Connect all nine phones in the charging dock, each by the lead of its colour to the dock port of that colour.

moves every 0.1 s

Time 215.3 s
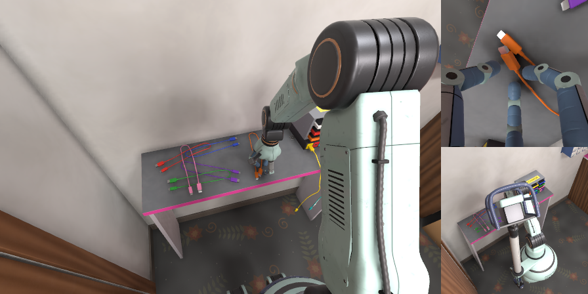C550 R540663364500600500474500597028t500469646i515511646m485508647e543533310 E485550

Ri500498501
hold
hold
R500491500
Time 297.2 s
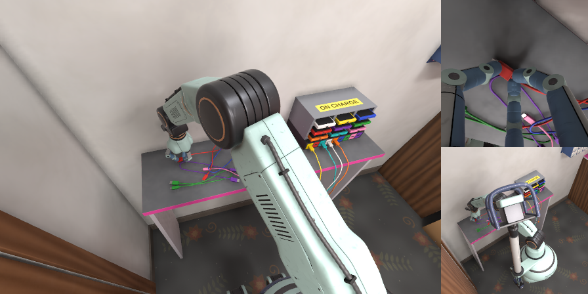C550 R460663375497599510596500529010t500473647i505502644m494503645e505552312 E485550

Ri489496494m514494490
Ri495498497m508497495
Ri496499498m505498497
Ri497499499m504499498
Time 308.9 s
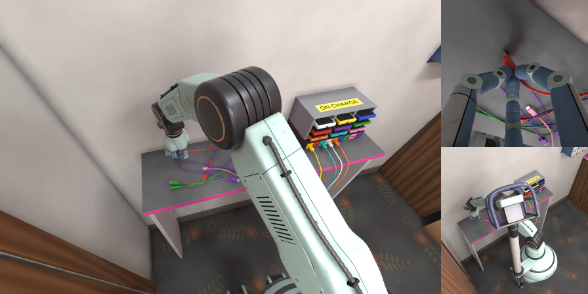C550 R457659373497599510596500529002t500488647i512502645m497499642e504550311 E485550

R493506496
R493508497
R493510497
R493510497
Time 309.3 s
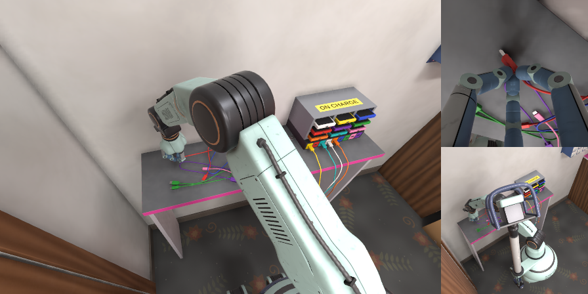C550 R454662372497599510596500529002t500488647i511504645m497499642e502552311 E485550

R495506498
R498502499i497497498
hold
hold
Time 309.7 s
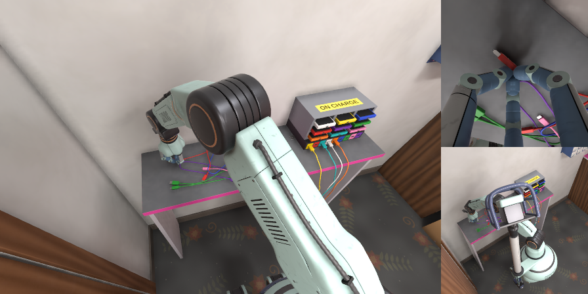C550 R453663371497599510596500529001t500489647i510502644m497499642e501553311 E485550

Rt500491498i505507503m490508504
hold
Rt500489499m490508504
Rt500485501m494505502
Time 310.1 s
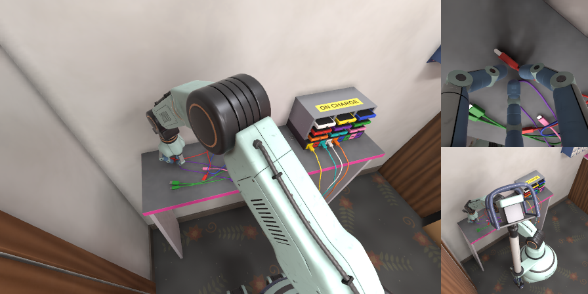C550 R453663371497599510596500529017t500480646i514508646m488506646e501553311 E485550

hold
hold
Rt500498500
hold
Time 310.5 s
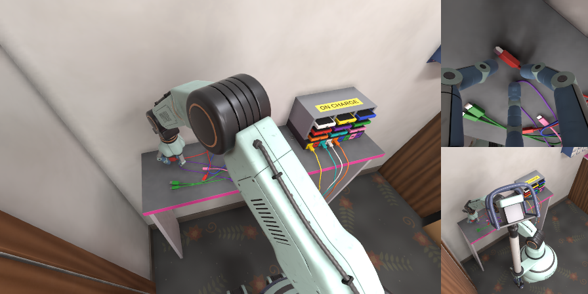C550 R453663371497599510596500529028t500468647i515508647m485509647e501553311 E485550

hold
R501493500
R503487501
R502490501
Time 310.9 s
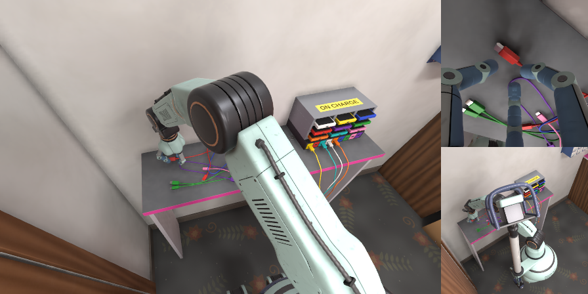C550 R453660371497599510596500529028t500468647i515508647m485509647e502551310 E485550

hold
R500500500
R500500500
hold
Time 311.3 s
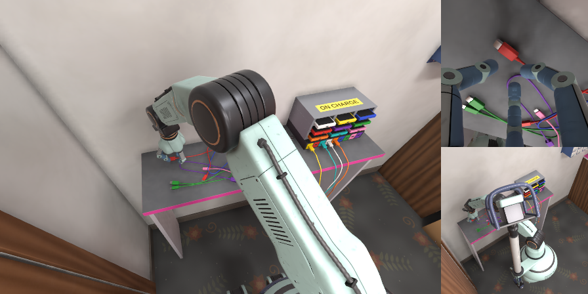C550 R454660372497599510596500529028t500468647i515508647m485509647e503551310 E485550

hold
hold
hold
hold
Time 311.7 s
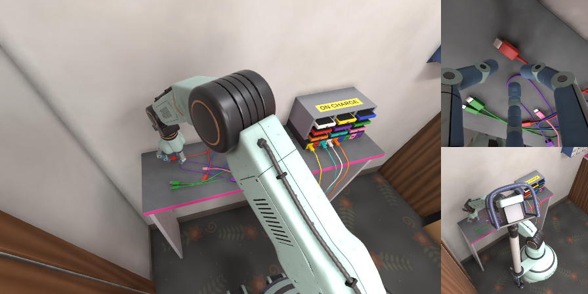C550 R454660372497599510596500529028t500468647i515508647m485509647e503551310 E485550

hold
hold
hold
hold
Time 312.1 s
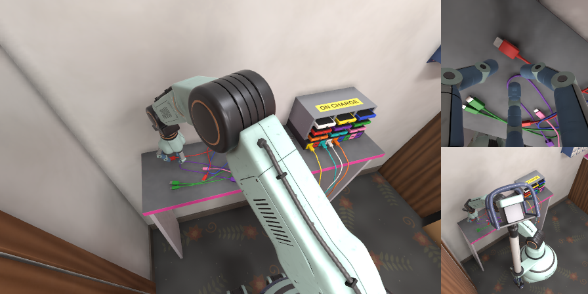C550 R454660372497599510596500529028t500468647i515508647m485509647e502551310 E485550

hold
hold
hold
hold
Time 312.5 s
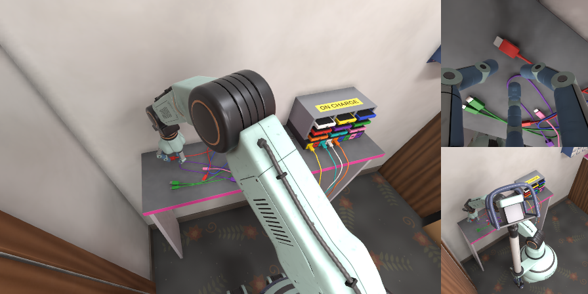C550 R454660372497599510596500529028t500468647i515508647m485509647e502551310 E485550

Ri508505500
hold
Ri509505500
Ri510506500
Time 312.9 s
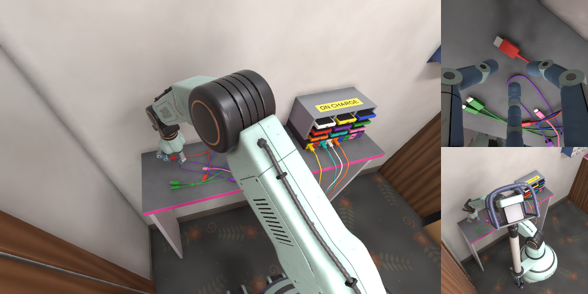C550 R454660372497599510596500529035t500468647i524513647m485509647e502551310 E485550

Ri511506500
Ri511507500
Ri512507500
hold
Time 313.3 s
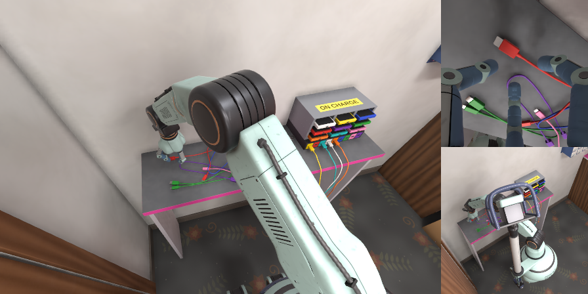C550 R454660372497599510596500529045t500468647i537521647m485509647e502551310 E485550

hold
hold
hold
R489500497
R479501494
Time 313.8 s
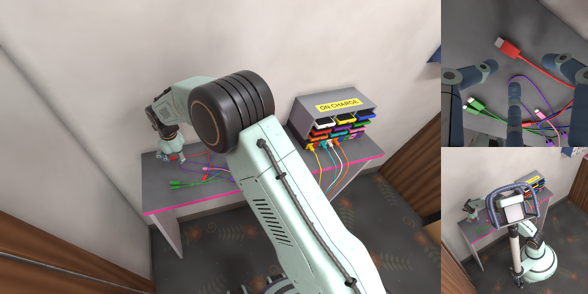C550 R452660371497599510596500528048t500468647i540523647m485509647e501551310 E485550

R475508493
R477513493
R486514496
R495511499
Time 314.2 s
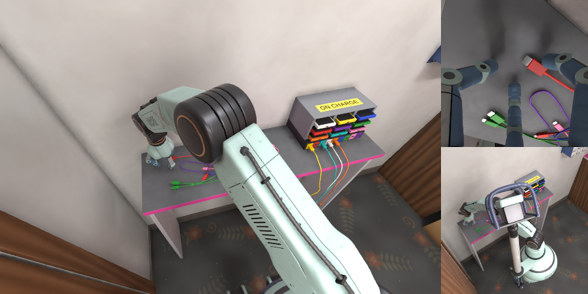C550 R443664368498599510596499528048t500468647i540523647m485509647e496557309 E485550

R500507500
R501506499
R502505495m499501502
R503505490m497501503
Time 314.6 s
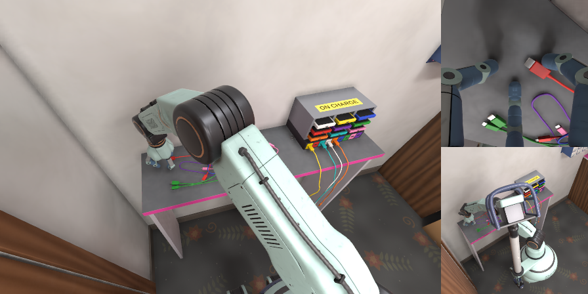C550 R443665368497599510596500528046t500469646i540523647m488508645e496557309 E485550

R504505487t500499501m494501504
R505505485t500497502m489502505
R505505485t500496502m484503505
R505504487t500495502m482504505
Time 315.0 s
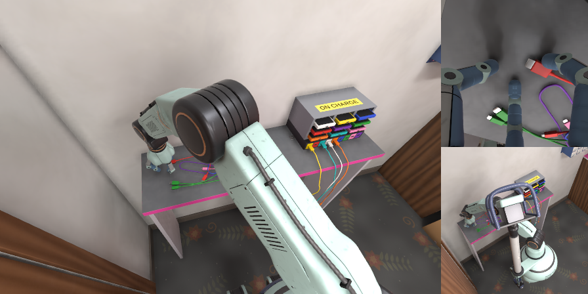C550 R444665363496599511596501528045t500468647i540523647m488507646e497553307 E485550

R505501493
R507498499
R512492502t500503498m502504500
R516488502m510505497
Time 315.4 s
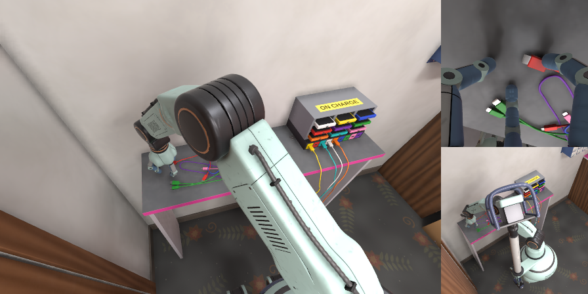C550 R447663361497599510596500529054t500465648i540523647m477510649e499550306 E485550

R511491501m510501497
Rm503498499
R500500500m499497500
hold
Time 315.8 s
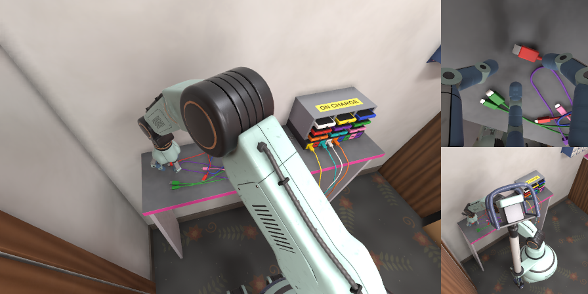C550 R450661362497599510596500529047t500468646i540523647m486509646e501548306 E485550

Ri491495500m501498500
Ri493496502m501499500
Ri493496502
Ri492495502
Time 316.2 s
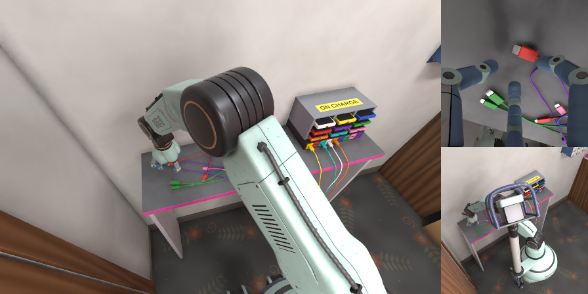C550 R450661362497599510596500529042t500468646i534520648m487508646e501548306 E485550

Ri491494500
Ri489494499
Ri489494499
Ri489494498
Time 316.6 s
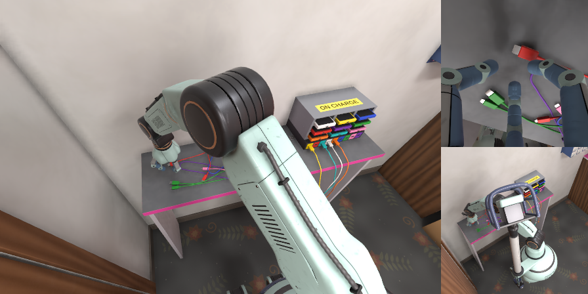C550 R450661362497599510596500529033t500468646i522513648m487508646e501548306 E485550

Ri491495498
Ri494497499
hold
hold
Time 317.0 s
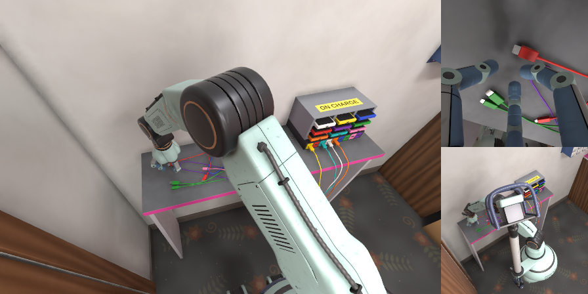C550 R450661362497599510596500529026t500468646i514508647m487508646e501548306 E485550

R501499510497496499500
R502498519494491498500
R503498523493490498500
R503498521494491498500
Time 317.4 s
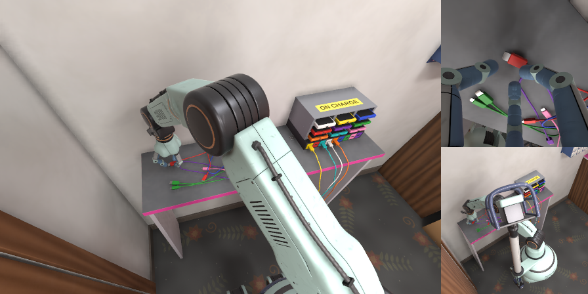C550 R451660368499600503592500538026t500468646i513508647m487508646e501553310 E485550

R502499512497494499500
hold
hold
R500505500
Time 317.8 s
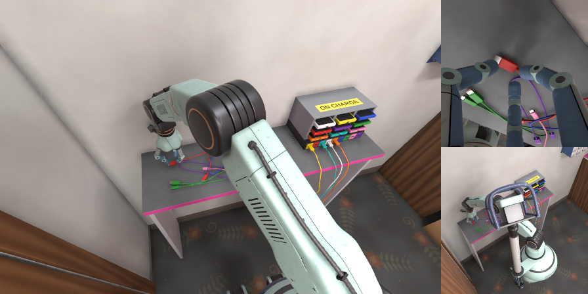C550 R451660371500600500590500543026t500468646i513508647m487508646e500557313 E485550

R501510501
R501510501
R500507500
R500505499
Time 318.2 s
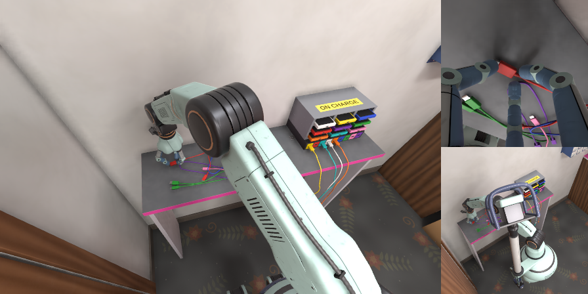C550 R452663371500600500590500543026t500468646i513508647m487508646e500558313 E485550

R500504500
R500503500
R500502500t500499501
R500502500
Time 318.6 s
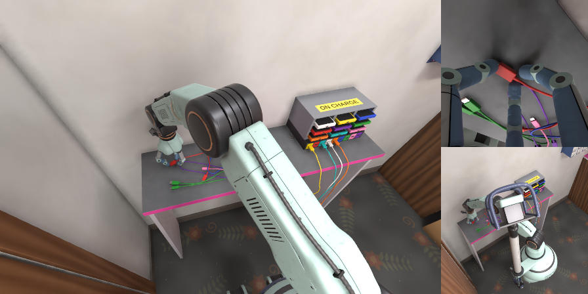C550 R452665371500600500590500543026t500468646i513508647m487508646e500559314 E485550

Rt500500501
Rt500500501
hold
Ri492495499m510494498
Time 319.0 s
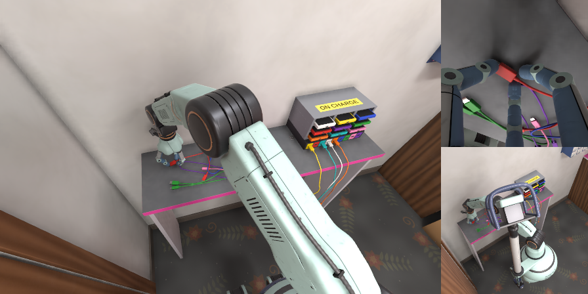C550 R451665371499600500590500543025t500469647i513508647m487508646e500559314 E485550

Rt500499500i489493496m511493496
Rt500499499m511493496
Ri487492492m515490491
Rt500502498i483490488m517489489
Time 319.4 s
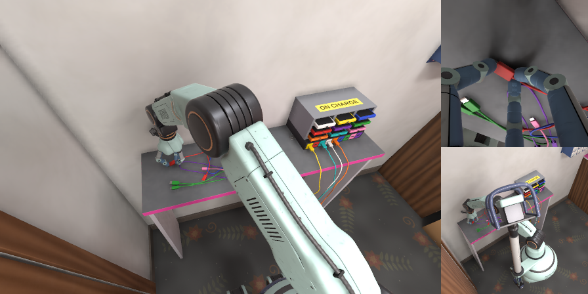C550 R452665371500600500590500543016t500465646i506503645m495503645e500559314 E485550

Rt500505499i481489486m518489487
Rt500509499i480491485m519490486
Rt500514498i479493484m520491484
Rt500518497i488497493m519493486
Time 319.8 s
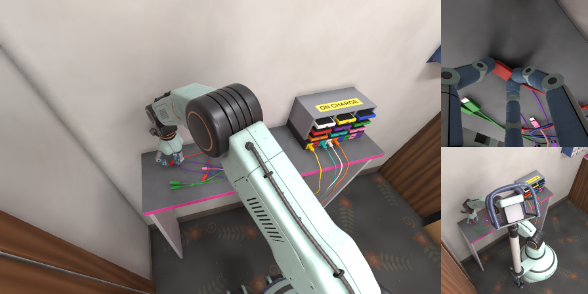C550 R451664371499600500590500543015t500464647i506501644m495500644e500559314 E485550

Rt500522495i494500497m509498495
Rt500524493i495500498m505499497
Rt500524492
Rt500522491i491493495m508492494
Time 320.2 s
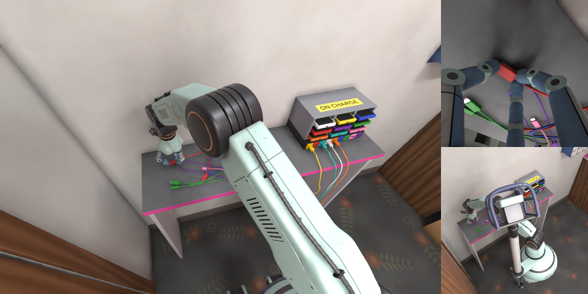C550 R451664371499600500590501543016t500470647i506507645m494507645e500559314 E485550

Rt500517492i490488493m511487491
R501500500t500514493i491485491m510484490
R500498500t500511494i491483490m509482490
R499496499t500510494i491482490m508482490
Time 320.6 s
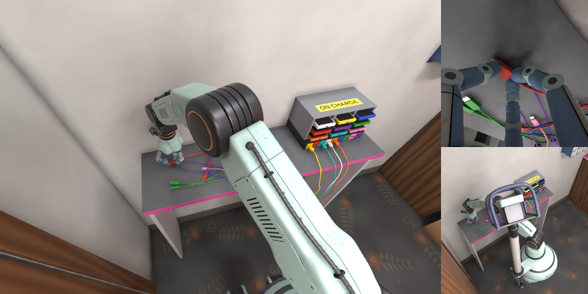C550 R451664371499600500590500543011t500471645i506499643m494499643e500558313 E485550

R498497499t500504497i489487490m510487490
R499497500t500505499i487492490m512492491
hold
hold
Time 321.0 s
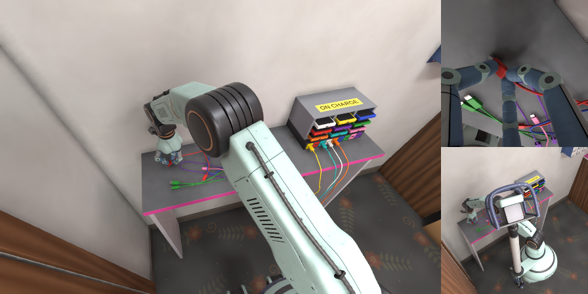C550 R451663371500600500590500543016t500468646i505494642m494494641e500558313 E485550

Rt500500502i497508501m504508501
Rt500505502
Rt500508504
Ri494504499m506505499
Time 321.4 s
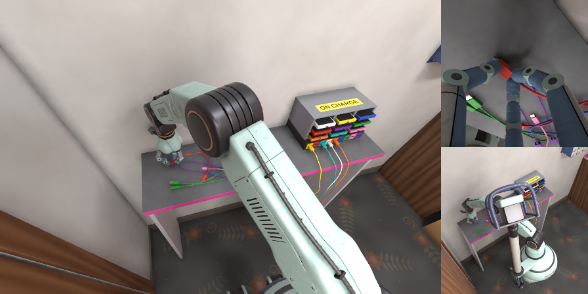C550 R451663371500600500590500543010t500474649i506502644m494502644e500558313 E485550

Rt500508503i491503497m509504497
Rt500509502i488501495m512501495
Rt500511500i490498494m510498495
Rt500518495i495496496m506496496
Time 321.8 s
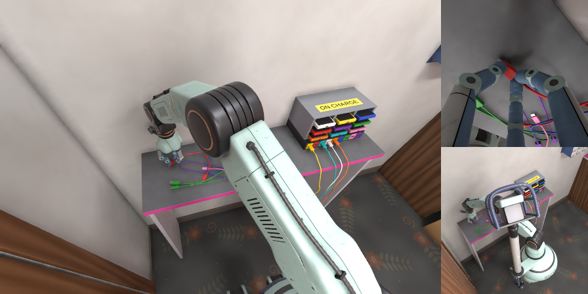C550 R451662371499600500590501543009t500480652i506506646m495506646e500558313 E485550

Rt500526488i496495497m504495497
Rt500526487i495492495m505492495
Rt500526487i492486492m508486492
Rt500526486i492481490m508481490
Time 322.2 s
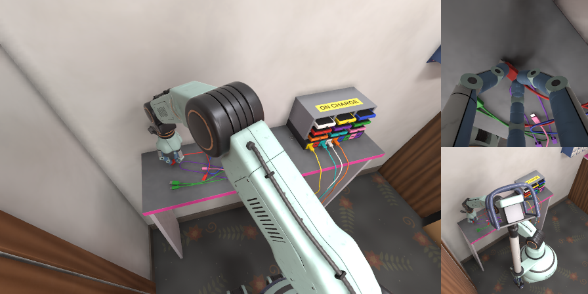C550 R451662371499600500590501543009t500483651i506508645m494509645e500558313 E485550

hold
Rt500527485i492481490
R500503500i492482490m507486493
R499502500
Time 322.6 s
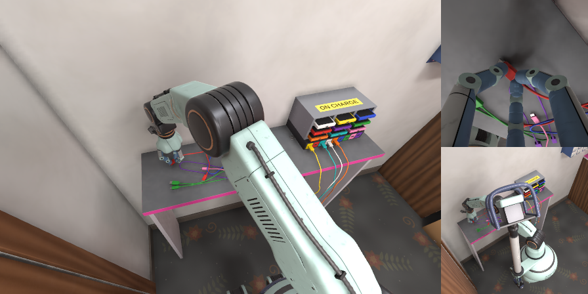C550 R451662371499600500590501543008t500482651i506506645m494507645e500558313 E485550

R499500499
R499498499
R498497499
R498496500
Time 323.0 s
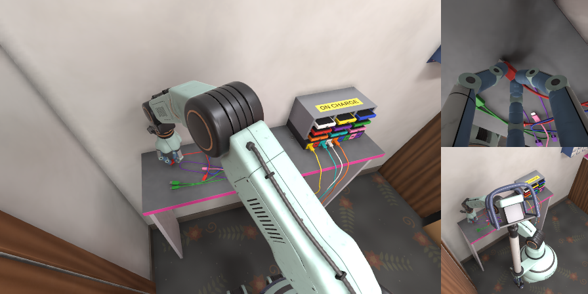C550 R450661371500600500590500543008t500481651i506506645m494507645e500557313 E485550

R499496500
R499497500
hold
hold
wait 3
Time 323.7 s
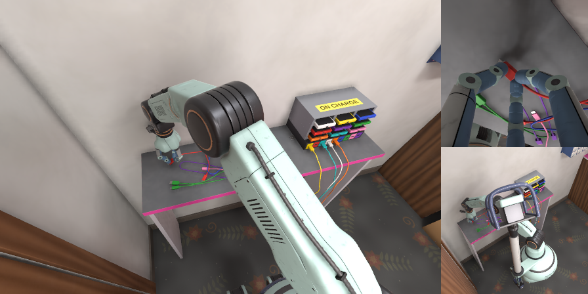C550 R450660371500600500590500543008t500481651i506506644m494506645e500557312 E485550

hold
hold
hold
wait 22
R500494500
